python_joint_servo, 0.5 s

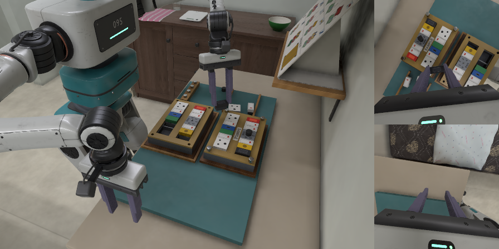R joints 80 79 -78 105 -91 92 -66, 409 -427 101, 0 0 -100, -100 -3 0, 56. L joints 105 30 -104 102 95 -66 20, 493 54 135, 19 -22 -96, -77 -63 -1, 44. Torso joints 354. Base. Camera 683 -689 658, -30 71 -64, 92 39 0
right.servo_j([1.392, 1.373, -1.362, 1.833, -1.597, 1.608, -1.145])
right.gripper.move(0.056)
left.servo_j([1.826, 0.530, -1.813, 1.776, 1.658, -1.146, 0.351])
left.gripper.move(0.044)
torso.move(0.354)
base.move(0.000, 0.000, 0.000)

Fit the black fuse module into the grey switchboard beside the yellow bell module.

right.servo_j([1.393, 1.373, -1.360, 1.833, -1.595, 1.611, -1.145])
left.servo_j([1.782, 0.228, -1.709, 1.655, 1.781, -1.173, -0.028])
left.gripper.move(0.034)
torso.move(0.352)
